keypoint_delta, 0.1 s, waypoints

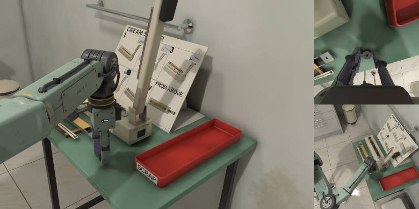R -122 450 607, 0 100 0, 36 0 -93, 35. Base. Camera 477, 2 44 90, 100 -5 0

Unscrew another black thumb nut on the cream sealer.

R500492503498500498499500499 B499500500
